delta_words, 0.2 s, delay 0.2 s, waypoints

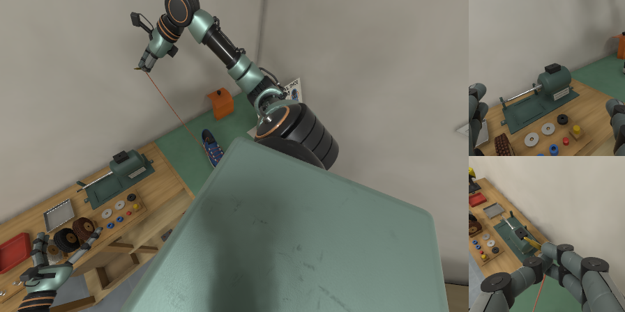R -303 284 542, -75 66 6, -1 -11 99, 0, tips 0 -2 145, 12 2 148, -12 2 146. L -536 574 59, -20 19 96, 97 20 16, 126, tips 0 75 145, 12 -74 147, -12 -74 147. Base. Head -62 57. Camera 1649, 0 84 54, 100 0 0

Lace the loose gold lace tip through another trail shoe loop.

R right 10 down 60 near 10 tipaway 3 ccw 8 tipright 5 open 1t500521487i500482490m500486493 L near 1 tipaway 0 B500500500 E501500
